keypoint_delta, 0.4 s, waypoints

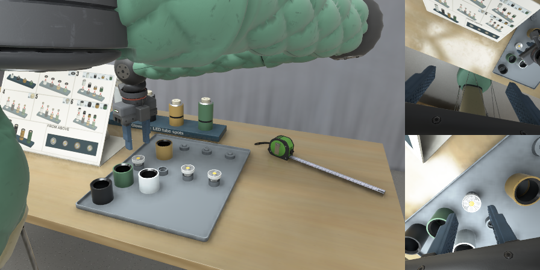R -174 421 843, 0 100 0, 70 0 71, 47. L -440 29 853, 0 100 0, 99 0 -16, 110. Camera 511, 1 43 90, 100 -1 0

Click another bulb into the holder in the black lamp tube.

R498546500501500500501499500 L499500500501500499501500500
